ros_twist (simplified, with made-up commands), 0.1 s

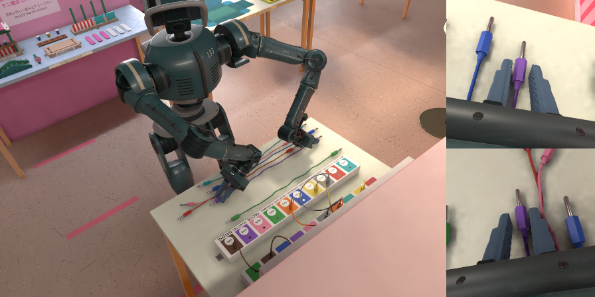R 330 -100 18, 1 -78 -62, -100 -1 0, 23. L 329 410 17, 0 79 -62, 100 0 0, 22. Base. Camera 1120 -528 1119, -63 37 -68, 58 81 -9

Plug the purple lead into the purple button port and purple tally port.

right_twist: {linear: {x: 0.000, y: 0.000, z: 0.000}, angular: {x: 0.00, y: 0.00, z: 0.00}}
right_gripper: {position: 0.023}
left_twist: {linear: {x: 0.000, y: 0.000, z: 0.000}, angular: {x: 0.00, y: 0.00, z: 0.00}}
left_gripper: {position: 0.022}
cmd_vel: {linear: {x: 0.000, y: 0.000}, angular: {z: 0.00}}
